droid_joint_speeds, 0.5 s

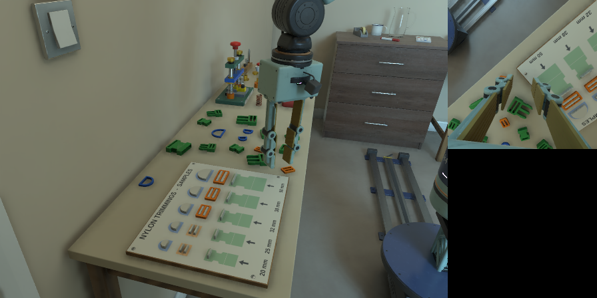R joints -32 37 105 0 37 80, 673 406 66, 2 1 -100, 74 67 2, 44. Torso joints 20. Camera 606 1147 484, 24 -84 -48, -96 -28 1

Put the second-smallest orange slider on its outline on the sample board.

[0.05, -0.04, 0.18, 0.01, -0.14, 0.03, 0.75, 0.000]
